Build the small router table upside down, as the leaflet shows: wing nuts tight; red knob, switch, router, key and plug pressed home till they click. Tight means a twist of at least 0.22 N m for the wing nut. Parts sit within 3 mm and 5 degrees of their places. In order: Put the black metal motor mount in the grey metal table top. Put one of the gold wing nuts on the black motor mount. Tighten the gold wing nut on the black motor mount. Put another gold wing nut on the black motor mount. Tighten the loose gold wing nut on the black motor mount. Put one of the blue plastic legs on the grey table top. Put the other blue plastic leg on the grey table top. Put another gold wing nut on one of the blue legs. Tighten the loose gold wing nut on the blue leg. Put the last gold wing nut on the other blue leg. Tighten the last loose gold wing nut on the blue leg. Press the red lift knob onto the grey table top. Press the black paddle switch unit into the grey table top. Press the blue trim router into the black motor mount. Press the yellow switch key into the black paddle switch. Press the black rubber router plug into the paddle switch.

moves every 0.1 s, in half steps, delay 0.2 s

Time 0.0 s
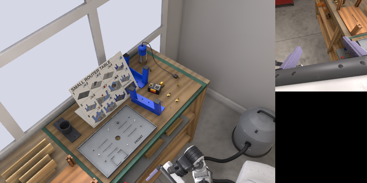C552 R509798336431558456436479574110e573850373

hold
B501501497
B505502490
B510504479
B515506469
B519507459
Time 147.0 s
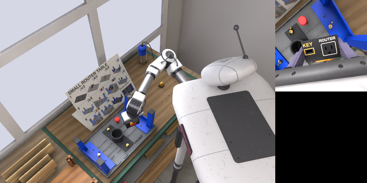C552 R478823442486595526589501546080e529762506

R457522404503474504500
R458528405503476504500e435520426
R463536409503478504500
R469542419504482502500
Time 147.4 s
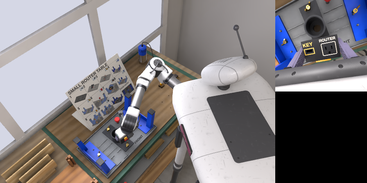C552 R468827421479595525577500563080e513763490

R479548443502486501500
R488548468501490503500
R492540489
R498528499
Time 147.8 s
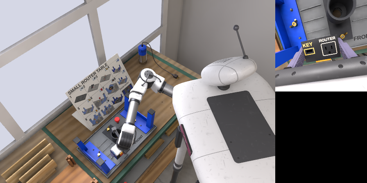C552 R462836404475594524568499573080e502768475

R500514500
R500504500
hold
hold
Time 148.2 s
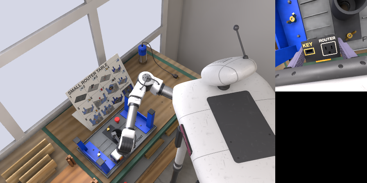C552 R461842403473593524566500575080e500772474

R499506502499500497500
R499516502
R499520502
R502516501
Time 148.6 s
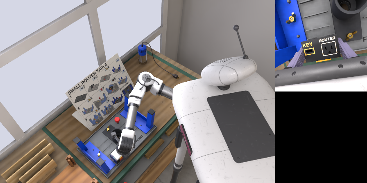C552 R461843403474594523566499575080e500772474

R502508501
R500502500
hold
hold
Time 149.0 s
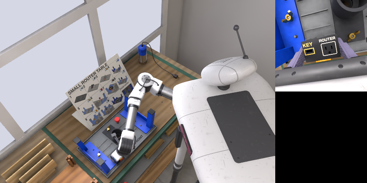C552 R461847403475594523566499575080e500774474

R499508502
R499518502
R499524502
R498530504
R495532504
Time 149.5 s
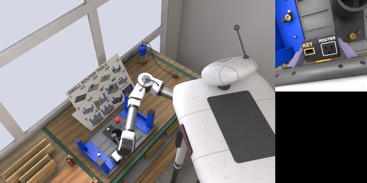C552 R461847403474594524566500575080e500774474

R495536504
R494540506
R494542506
hold
R494542506499500497500
hold
